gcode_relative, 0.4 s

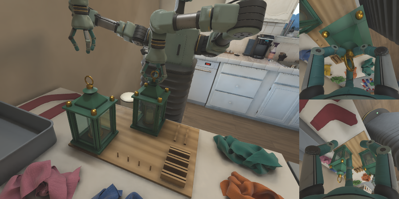R 368 -371 360, 0 0 -100, -44 90 0, 63, tips 0 -40 147, 34 20 147, -34 19 147. L 366 3 272, 0 1 -100, -100 -6 0, 18, tips 0 18 132, 14 -9 132, -16 -7 132. Base. Camera 963 185 530, -83 -27 -50, -36 93 9

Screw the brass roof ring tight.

T1 G91 G1 X0.0 Y0.0 Z0.0 A0.0 B0.0 C0.0 S63.4
T2 G91 G1 X-0.3 Y-0.1 Z-1.7 A0.0 B0.1 C-18.0 S3.3
T2 M100 (thumb) 0.0 -8.0 -6.0
T2 M100 (index) -9.8 6.2 -10.1
T2 M100 (middle) 10.1 5.1 -9.0
